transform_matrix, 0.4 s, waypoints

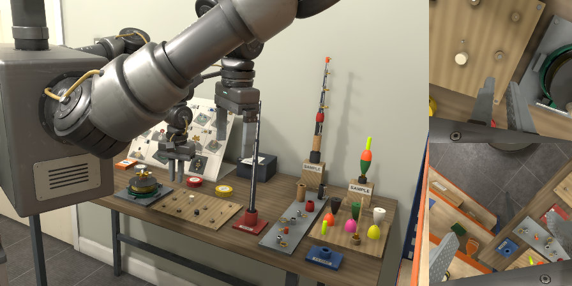R 357 -269 314, -1 0 -100, 26 97 -1, 110. L 476 124 64, -1 0 -100, -51 86 0, 16. Camera -159 -835 561, 60 73 -31, 78 -62 4
right matrix: -0.965 0.261 -0.006 0.357 0.261 0.965 -0.004 -0.269 0.005 -0.006 -1.000 0.314; gripper: 0.110
left matrix: -0.863 -0.506 -0.008 0.476 -0.506 0.863 -0.001 0.124 0.007 0.003 -1.000 0.064; gripper: 0.016

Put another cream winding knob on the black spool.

right matrix: -0.965 0.261 -0.005 0.356 0.261 0.965 -0.003 -0.270 0.004 -0.004 -1.000 0.314
left matrix: -0.860 -0.510 -0.004 0.496 -0.510 0.860 -0.002 0.070 0.004 0.000 -1.000 0.039; gripper: 0.026
